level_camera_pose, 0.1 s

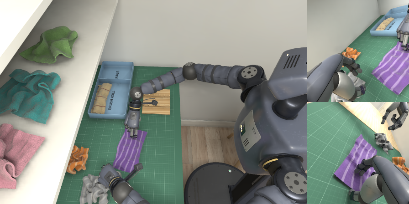R -95 1044 635, -1 100 -4, -20 -4 -98, 44, tips 15 18 124, 23 76 125, 6 77 125, -10 40 66, -21 39 59. L -170 946 359, 2 95 31, 78 17 -60, 29, tips 15 -25 124, 23 -69 125, 7 -69 125, -10 -40 66, -22 -39 59. Base. Camera 1840, 0 78 63, 100 0 0
R476761409499600496480496402044t500500500i500500500m500500500r500500500l500500500 L458737340502595531578517440029t500500500i500500500m500500500r500500500l500500500 B500500500

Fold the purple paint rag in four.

R476761409499600496479496402045t500499501l500501499 L458737340502595531578517440030
